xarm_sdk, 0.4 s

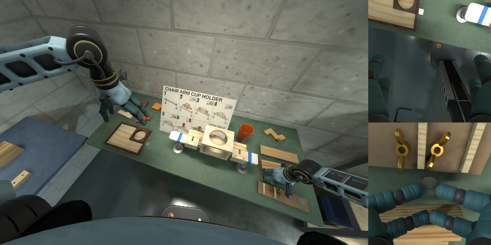R 342 -426 19, 14 -2 -99, 17 99 0, 12, tips 19 -14 109, 19 14 109, -19 6 108, -19 -7 108. L 388 238 373, 0 0 -100, 0 -100 0, 112, tips 19 66 131, 19 -66 131, -19 -66 131, -19 66 131. Base. Camera 128 7 697, 62 7 -78, 11 -99 0
right.set_servo_cartesian([341.6, -425.8, 19.0, 179.8, 8.0, 170.4])
right.set_gripper_position(94)
right.move_thumb(18.5, -14.2, 109.0)
right.move_index(18.6, 14.3, 108.9)
right.move_middle(-18.6, 6.2, 108.0)
right.move_ring(-18.6, -6.8, 107.7)
left.set_servo_cartesian([387.8, 238.1, 372.6, 180.0, 0.1, 0.1])
left.set_gripper_position(850)
left.move_thumb(18.6, 66.1, 131.0)
left.move_index(18.6, -66.1, 131.1)
left.move_middle(-18.6, -66.1, 131.1)
left.move_ring(-18.6, 66.1, 131.0)
base.move(0.0, 0.0, 0.0)

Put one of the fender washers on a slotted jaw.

right.set_servo_cartesian([342.9, -422.2, 76.1, 179.8, 8.0, 175.1])
right.set_gripper_position(0)
right.move_thumb(18.5, -11.6, 107.6)
right.move_index(18.6, 10.1, 106.6)
right.move_middle(-18.6, 4.0, 106.6)
right.move_ring(-18.6, -5.1, 106.4)
left.set_servo_cartesian([388.0, 237.9, 372.6, 179.9, 0.1, 0.1])
